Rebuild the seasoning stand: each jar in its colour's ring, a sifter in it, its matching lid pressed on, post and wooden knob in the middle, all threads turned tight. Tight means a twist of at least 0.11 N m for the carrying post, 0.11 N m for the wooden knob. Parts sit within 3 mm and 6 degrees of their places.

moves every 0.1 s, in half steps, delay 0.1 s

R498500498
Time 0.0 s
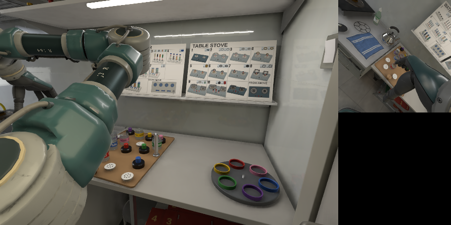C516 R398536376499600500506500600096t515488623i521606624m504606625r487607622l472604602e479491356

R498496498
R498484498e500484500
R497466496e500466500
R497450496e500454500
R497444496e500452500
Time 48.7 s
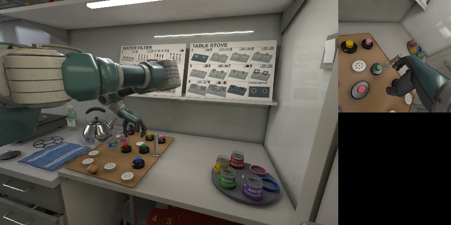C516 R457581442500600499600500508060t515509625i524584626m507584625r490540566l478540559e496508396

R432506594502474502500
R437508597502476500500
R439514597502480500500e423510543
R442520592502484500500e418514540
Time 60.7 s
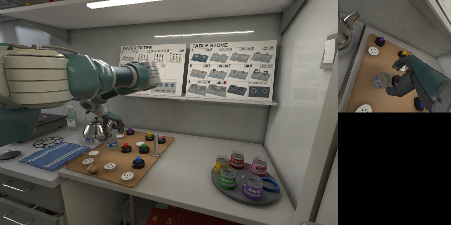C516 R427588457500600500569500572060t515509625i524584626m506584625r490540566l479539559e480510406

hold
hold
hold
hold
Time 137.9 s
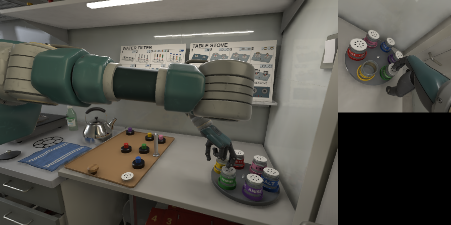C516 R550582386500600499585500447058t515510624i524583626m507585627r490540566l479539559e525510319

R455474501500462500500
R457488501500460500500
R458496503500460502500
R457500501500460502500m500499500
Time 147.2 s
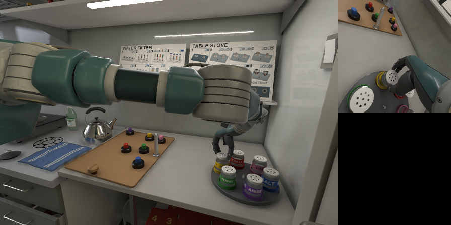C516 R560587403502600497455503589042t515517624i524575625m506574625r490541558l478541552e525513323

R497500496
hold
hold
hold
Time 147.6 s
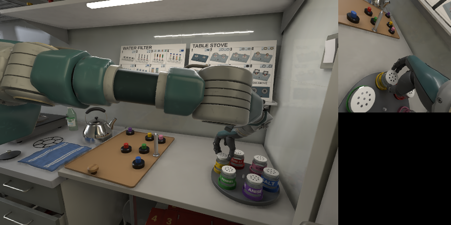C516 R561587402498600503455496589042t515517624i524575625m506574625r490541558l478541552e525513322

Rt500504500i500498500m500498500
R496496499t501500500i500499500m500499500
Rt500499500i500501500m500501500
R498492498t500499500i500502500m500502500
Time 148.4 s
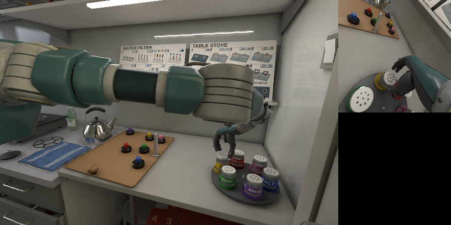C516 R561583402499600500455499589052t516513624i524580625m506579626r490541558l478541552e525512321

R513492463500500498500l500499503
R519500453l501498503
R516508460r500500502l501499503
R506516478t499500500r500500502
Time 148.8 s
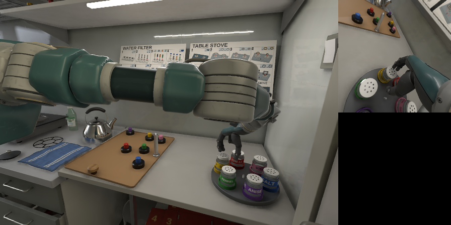C516 R564582395500600500455500590059t516510624i524583625m506584626r490540562l478539556e525511318

R498522492r500500502
R498522498r500500502l500500502
R498522498r500500502
R498522498r500500502
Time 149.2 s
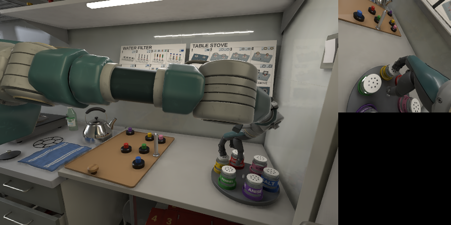C516 R565586394500600501455499589058t515510624i524584625m506583625r490540564l479539559e525511318

R498518498
hold
hold
R498504498t500506500i500494500m500495500
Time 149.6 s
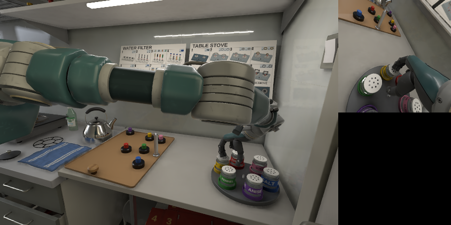C516 R565587394499600502455498590058t515510624i524583625m506583625r490540566l478539560e525512319

R496492499t500512500i500489500m500489500
R494478499t500504500i500498500m500498500
R486460501t501507500i499497500m500497500r500500497l501500498
R458448507t501507499i499497500m500497500l501500497
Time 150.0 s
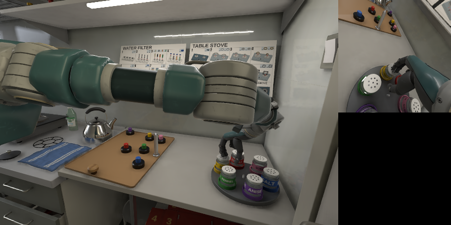C516 R564584394500600500455500589045t515518624i524578625m506577625r490540565l479539559e525511317

R429446511t501500500i500498500m500498500r500500501l500500501
R403462516t500499500l500500502
R394480520t500503500i500498500m500498500r500500501l500500501
R388500522t499501500m500498500r500500501
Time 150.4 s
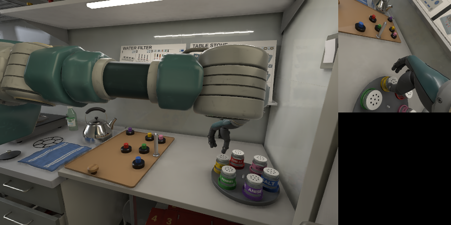C516 R548576397501600500455500590039t516521624i524575625m506574625r490540566l479539560e523506308

R388508522t500502500i500498500m500499500
R388510520t500506499i500497499m500497499r500500498l500501498
R386510520500500502500t500501500i500499500m500499500r499500500l500500501
R386510520t500498500r500500501l500500501
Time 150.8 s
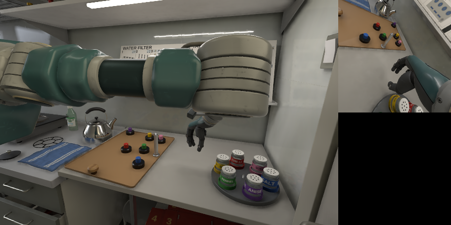C516 R529578402501600500455500589031t515526624i523572625m506572624r490540565l479539558e523505306

R388510522r500500501
R389510525
R390510531
R391510537
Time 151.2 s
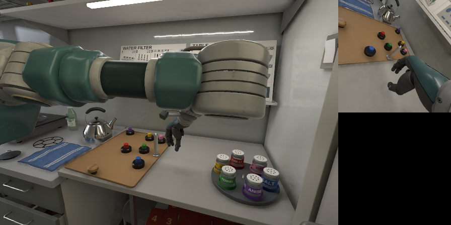C516 R504580408500600500455500589035t515522624i523572625m506572625r490540566l478539559e524507310

R395510543e510528559
R398510550e509528572
R402510558e506530585
R405512563
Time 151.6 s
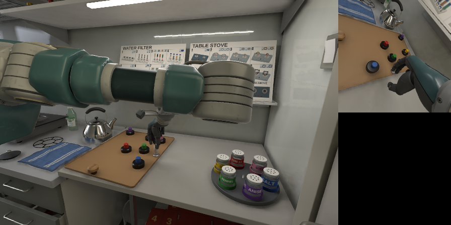C516 R484583418500600500455500589035t515522624i523572625m506572625r490540566l478539559e525513324

R410512568
R413510572
R415510571
R415512571
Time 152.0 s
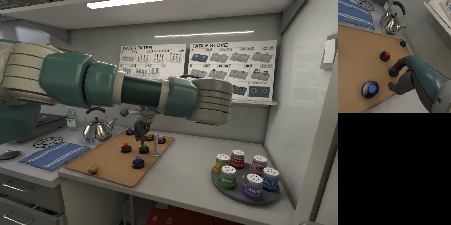C516 R467585433500600500455500590035t515522624i523572625m506572625r490540566l478539559e523522345

R415514571e464534602
R417522571e459532597
R424528565
R444534545
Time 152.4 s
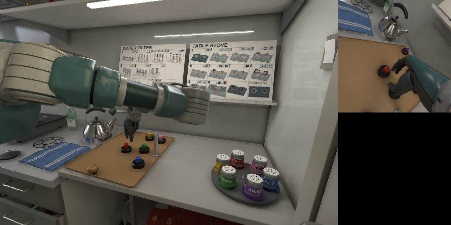C516 R451589448500600500456500590035t515522624i523572625m506572625r490540566l478539559e515529364

R468532523
R487520507
R496508499
R498500500
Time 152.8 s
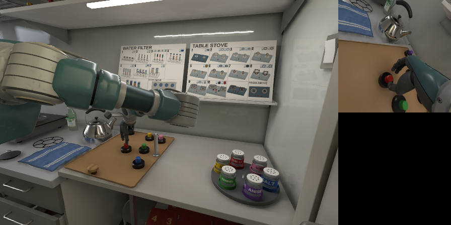C516 R447594451500600500456500590035t515522624i523572625m506572625r490540566l478539559e512532368

hold
hold
hold
R499516496t500502500i500497500m500498500
R499534496t500504500i500495500m500496500
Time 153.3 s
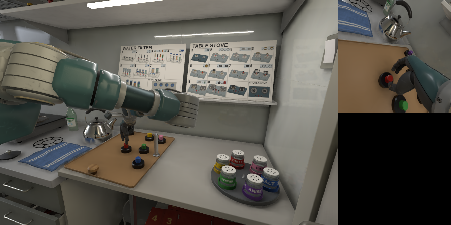C516 R447594451500600500456500590035t515522624i523572625m506572625r490540566l478539559e512533368

R499536494i500495500m500496500
R497522496t500503500i500495500m500496500
R498510498t500503500i500495500m500496500
Ri500495500m500496500
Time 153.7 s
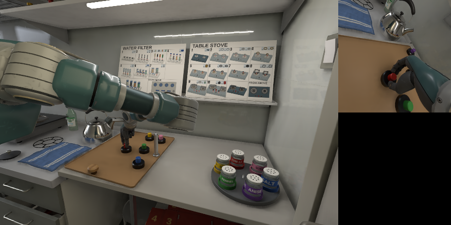C516 R447600451500600500456500590025t515526624i523565625m506567625r490540566l478539559e511535368

Rt500503500i500495500m500496500
Rt500503500i500495500m500496500
Rt500499500i500500499m500496500
R498498498t499500500i500498499m500501500
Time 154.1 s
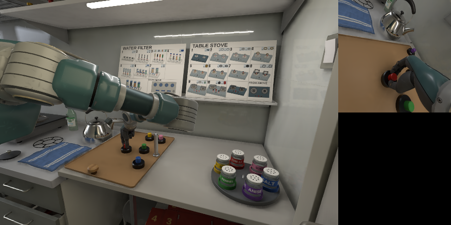C516 R447600451500600500456500590019t515528624i524561626m506562625r490540566l478539559e511535368

R500490498t500509498i499495499m500498499r500500499l501500499
R503480493t501517495i499491498m500495497r500500497l501500497
R520462477500502498500t502519494i498490497m499492496
R540448459500506500500m499491497r500500497l501500497
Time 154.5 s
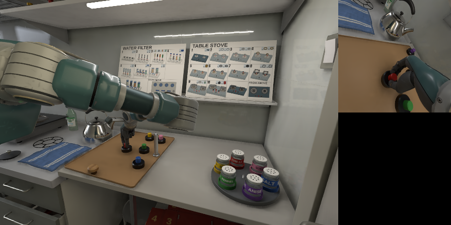C516 R448598450500600500456500590017t515530624i524560626m507562625r490540564l479539557e513533366

R563448440500514500500i498489496r500500497
R575460427500522500500t502515496i499490497m500493498r500500497l501500498e546460409
R580472422500524500500t503518495i498489497m500492497r500500497l500500498e540458400
R582478421500524500500t503520494i498488496m500491496r500500497l500500498
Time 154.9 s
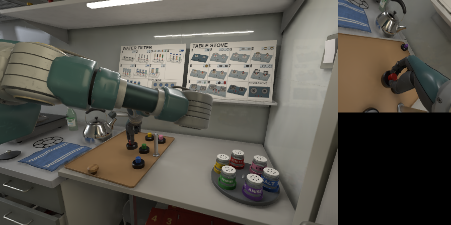C516 R461589438500600501466499594016t515530624i524560626m506561625r490540561l480539555e522525349

R582482421498526500500l500501498
R584484421498526500500t502514496i498491497m500494497r500501498
R584482421498524498500l500501499
R584482421500524498500l500501499
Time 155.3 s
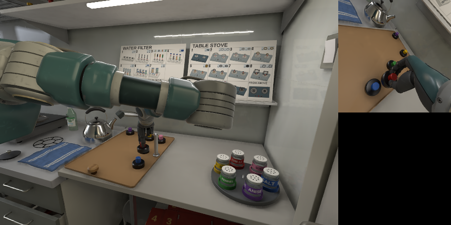C516 R478585422499600500483500599016t515529624i524560626m506561625r491540558l479540552e525517326

R584482425500526500500r499501499
R589484428500526500500
R595482439500524500500r500501499l500501499
R600484452498524500500
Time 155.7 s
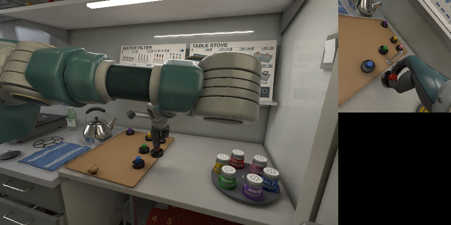C516 R494582408500600501498499600016t515529624i524560626m506561625r490541557l479541552e524508311

R608486471498526500500
R611488485500526498500r499502499
R615488500500526498500
R613490511500524498500
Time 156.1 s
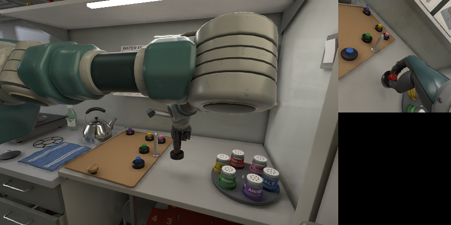C516 R515579401500600500516500599016t515529624i524560626m506561625r490542556l478542551e521501300

R612490519500524500500
R611490522500524500500t503517495i498490496m500493497
R613490521500526498500t503519494i498489496m499492497
R611490522500526498500t503521493i498488495m499491496
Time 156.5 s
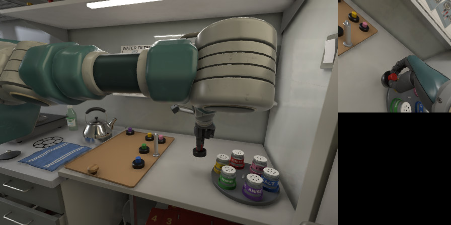C516 R539578404499600500532500595016t515529624i524560626m506561625r490543556l478542551e521502303

R611490522500526498500
R611490522502524498500i498488496
R611496522502522498500m500492497
R604500519500518498500
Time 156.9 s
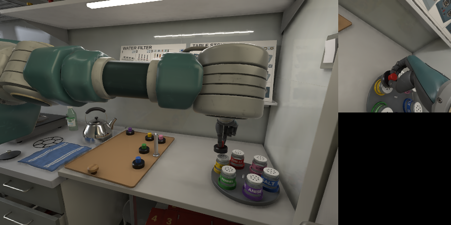C516 R562576408499600500548501588016t515530624i524560625m506561624r490543556l478542551e524507311

R579508514500510498500e510522555
R551514510
R523510503
Rt502514496i498491497m500495498
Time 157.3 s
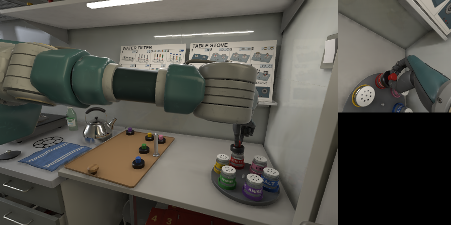C516 R580578411499600500555500583016t515530624i524560626m506561625r490543556l478542551e525512321

hold
hold
hold
hold
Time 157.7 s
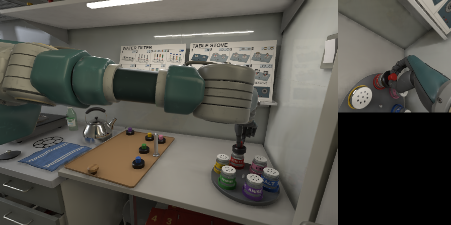C516 R580578411500600500555500583016t515529624i523560626m506561625r490543556l478542551e525512321

hold
R494496499
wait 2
R498498498
hold
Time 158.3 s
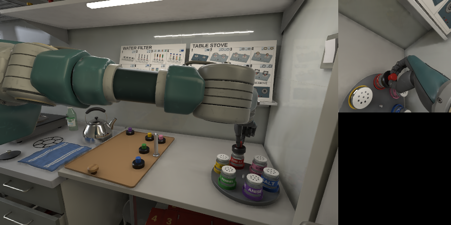C516 R580578411500600500555500583016t515529624i523560626m506561625r490543556l478542551e525512321

hold
R498504500505500505500
R500510500510500510500
R502520500510502510500
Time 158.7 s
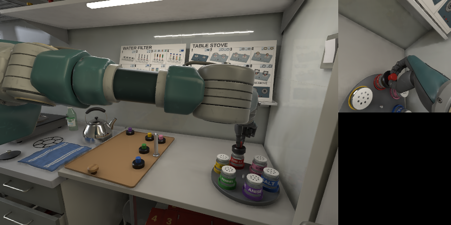C516 R580580411497600503555499584016t515529624i523560626m506561625r490543556l478542551e525512322

R500526498
R496530499
R496528499
R496526499
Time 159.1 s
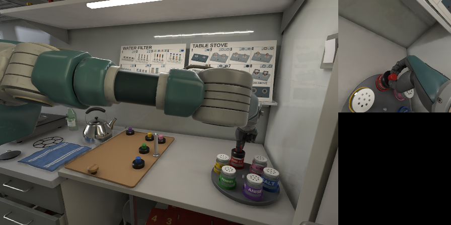C516 R581584412494600506556498583016t515529624i523560626m506561625r490543556l478542551e525514322

R495530497t501517495i499490496m500494498
R496532499t501519494i498489496
Rt502521493i498489496m500492497
R498526498
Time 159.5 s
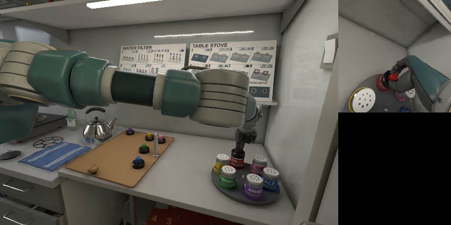C516 R580585412495600507556497583016t516529624i524560625m506560624r490543556l478542551e525515323

hold
hold
R496518499t500511497i499494498m500496498
R496510499t499500500i499500500m500500501
R496502499t500499500i500501500m500501500
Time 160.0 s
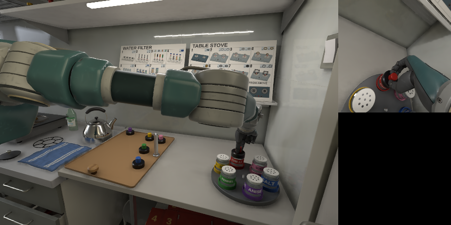C516 R580585412494600506556498583016t516529624i524560625m506560624r490543556l478542551e525515324

R494492499t500499500i500502500m500502500
R488478502t500498500i500502500m500503500
R478464511500498498500t500498500i500503500m500503500
R453458528499500496500t500493500i500510500m500508500r500498504l500499503
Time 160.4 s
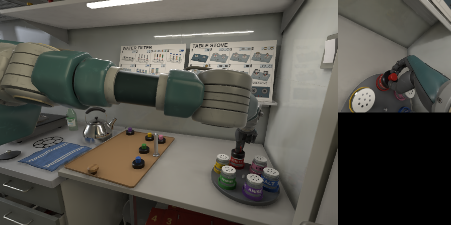C516 R580584412494600505556499583021t516527624i524562625m506563624r490543556l478542551e525514323

R426466546i500509500m500508501r500499503
R408482560498500498500t500497501r500498506l501498506
R403498563r500500504
R403508563498500498500r500500504l500500503
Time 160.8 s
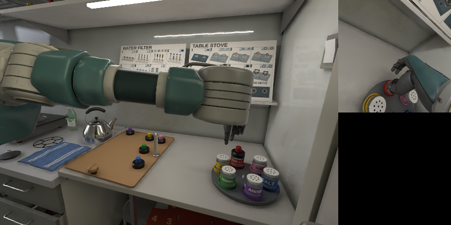C516 R566578422496600504556499583036t516521624i524572625m506571625r490541561l478540556e526514324

R403510563t499501500m500501500r500500502l500500502e501508543
R401510564500500498500r500500502e499514551
R403510563e497516552
R403514563498500498500r500499501l501500501
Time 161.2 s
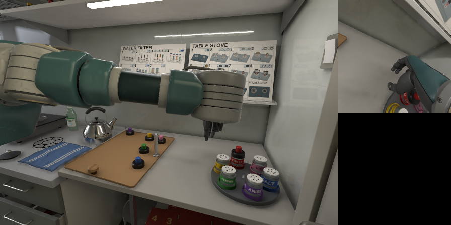C516 R547580435497600503556499583036t515521625i524572625m506572625r490541564l478539558e525516333

R405512563r500499501
R401510564
R403512563500500498500r500500501
R403512563r500500501
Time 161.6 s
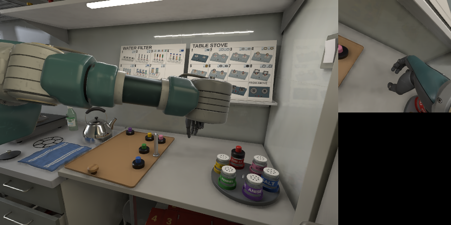C516 R531583447498600502556500583036t515521625i524572625m506572625r490541565l479539559e524520343

R403512563498500498500
R403510563498500498500e468518582
R403510563e464516581
R405510563499500496500e458516580
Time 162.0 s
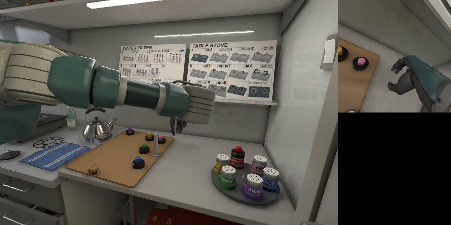C516 R510586462499600501556500583036t515521625i524572625m506572625r490540566l479539559e517525363

R405512561e452518582
R405512563
R405514563
R405516563
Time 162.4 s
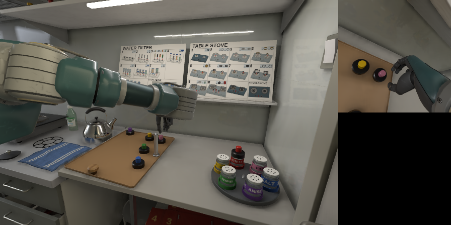C516 R493588474500600500556500583036t515521625i524572625m506572625r490540566l479539559e510528375

R412520557
R433522543
R458522525
R479516508
